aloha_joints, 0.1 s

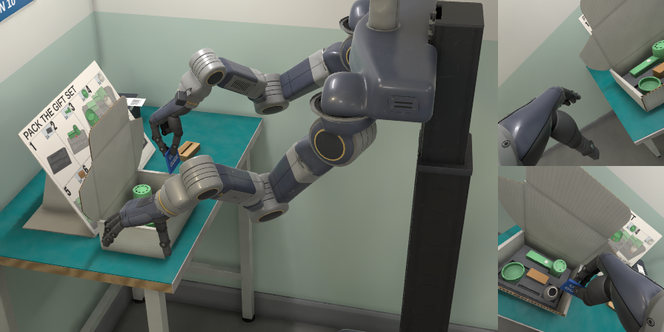R joints 9 59 -55 94 25 -103 59, 522 -8 161, -6 9 -99, 99 -8 -6, 0, tips 15 37 124, 24 52 126, 6 53 125, -10 43 56, -22 42 51. L joints -21 42 65 116 -3 -102 -52, 472 331 143, 17 -1 -99, -98 3 -17, 96, tips 15 12 123, 21 -106 124, 4 -106 125, -13 -107 122, -28 -104 102. Torso joints 550. Base. Camera -47 1458 1057, 21 -83 -52, -97 -23 -3
[-0.364, 0.740, 1.135, 2.028, -0.056, -1.787, -0.911, 1.00, 0.015, 0.012, 0.123, 0.021, -0.106, 0.124, 0.004, -0.106, 0.125, -0.013, -0.107, 0.122, -0.028, -0.104, 0.102, 0.154, 1.030, -0.953, 1.638, 0.441, -1.793, 1.030, 0.01, 0.015, 0.037, 0.124, 0.024, 0.052, 0.126, 0.006, 0.053, 0.125, -0.010, 0.043, 0.056, -0.022, 0.042, 0.051, 0.550, 0.000, 0.000, 0.000]

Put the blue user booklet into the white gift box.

[-0.365, 0.738, 1.136, 2.028, -0.054, -1.785, -0.911, 1.00, 0.015, 0.012, 0.123, 0.021, -0.106, 0.124, 0.004, -0.106, 0.125, -0.013, -0.107, 0.122, -0.028, -0.104, 0.102, 0.002, 1.031, -0.997, 1.572, 0.371, -1.772, 1.155, 0.00, 0.016, 0.047, 0.121, 0.022, 0.046, 0.124, 0.005, 0.047, 0.123, -0.010, 0.042, 0.056, -0.022, 0.042, 0.051, 0.550, 0.000, 0.000, 0.000]
